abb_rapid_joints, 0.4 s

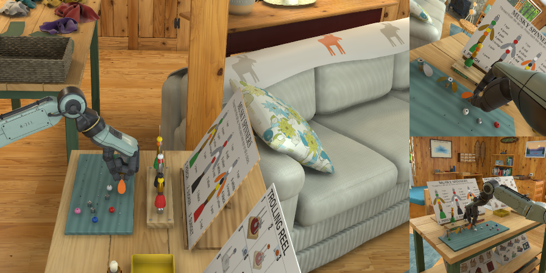R joints 8 16 93 -6 -73 13, 686 -84 939, 1 3 -100, 94 -35 0, 0, tips 19 43 149, 22 70 150, 8 52 88, -13 48 78. Torso joints 755. Camera 199 -1578 1865, 39 80 -45, 91 -42 5
MoveAbsJ [7.8,16.4,93.0,-6.4,-73.0,13.1], vmax, fine, tool0;
g_MoveTo 0.0;
Set_thumb [19.4,43.1,148.9];
Set_index [21.8,69.5,150.4];
Set_middle [7.9,52.3,88.1];
Set_ring [-13.2,48.5,78.2];
Set_torso [755.2];

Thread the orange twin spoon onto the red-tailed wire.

MoveAbsJ [9.6,19.2,97.6,-5.2,-80.0,10.7], vmax, fine, tool0;
g_MoveTo 0.4;
Set_thumb [20.3,51.6,146.8];
Set_index [22.8,62.2,148.2];
Set_middle [8.1,52.4,81.6];
Set_ring [-13.2,48.5,73.3];
